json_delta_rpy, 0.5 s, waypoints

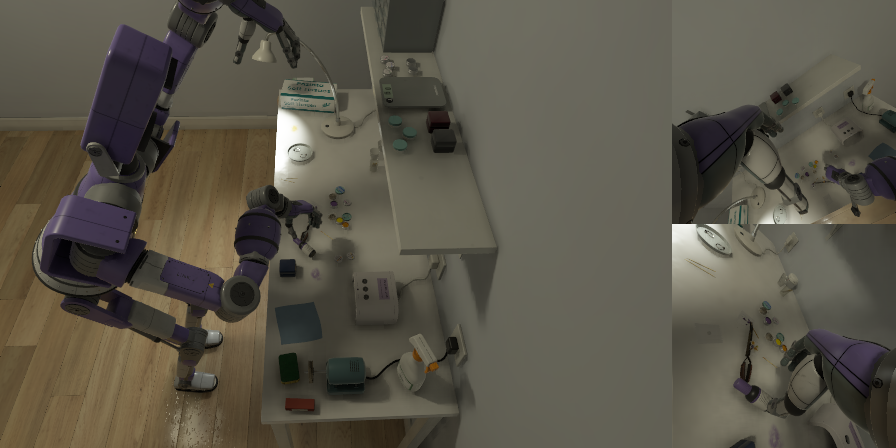R 491 86 102, 17 -19 -97, 74 67 0, 56, tips 15 11 125, 21 83 125, 4 82 125, -12 83 122. L 430 109 667, -5 0 -100, -100 0 5, 96, tips 15 12 123, 21 -106 124, 4 -106 125, -13 -107 122. Camera 525 -739 1194, 5 61 -79, 100 -5 3

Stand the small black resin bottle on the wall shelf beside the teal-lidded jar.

{"right": {"position": {"x": -9.4, "y": 5.6, "z": -25.5}, "rotation": {"roll": -4.3, "pitch": -3.9, "yaw": 3.4}, "grip": 0.59, "thumb": {"thumb_x": 0.0, "thumb_y": -0.2, "thumb_z": 0.0}, "index": {"index_x": 0.0, "index_y": 0.2, "index_z": 0.0}, "middle": {"middle_x": 0.0, "middle_y": 0.1, "middle_z": 0.0}}, "left": {"position": {"x": 0.0, "y": -0.2, "z": 0.0}}}
